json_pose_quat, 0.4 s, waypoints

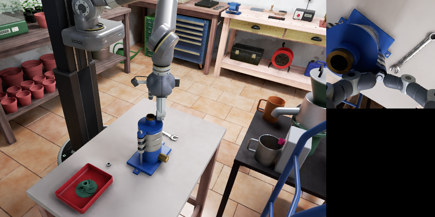R 596 -295 182, 0 0 -100, -48 87 -1, 10, tips 0 -19 158, 30 113 166, 0 14 160, -30 118 163. Camera 889 -948 713, -32 75 -58, 90 42 5
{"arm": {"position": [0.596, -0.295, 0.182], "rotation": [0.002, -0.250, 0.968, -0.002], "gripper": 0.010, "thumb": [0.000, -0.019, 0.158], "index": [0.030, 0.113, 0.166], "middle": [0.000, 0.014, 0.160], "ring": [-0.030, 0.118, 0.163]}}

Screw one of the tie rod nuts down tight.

{"arm": {"position": [0.594, -0.296, 0.181], "rotation": [-0.001, -0.462, 0.887, 0.001], "gripper": 0.018, "thumb": [0.000, -0.023, 0.158], "index": [0.030, 0.116, 0.164], "middle": [0.000, 0.018, 0.159], "ring": [-0.030, 0.119, 0.163]}}
